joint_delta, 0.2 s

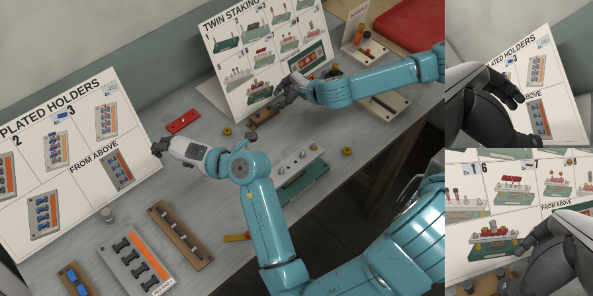R joints 58 16 -81 79 4 -69 136, 601 -41 68, 43 43 -79, 71 -71 0, 23, tips 15 21 124, 15 73 125, 6 43 75. L joints 16 24 -13 113 -19 -65 59, 563 331 171, 54 10 -84, -70 -51 -50, 49, tips 15 -15 124, 21 -79 125, 4 -79 125. Torso joints 351. Base. Camera 29 614 1006, 46 -37 -81, -64 -77 -2

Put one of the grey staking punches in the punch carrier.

R496475498451492529500493t500505500i500495500m500500500 L500500500500500500500501t500500500i500500500m500500500 B500500500
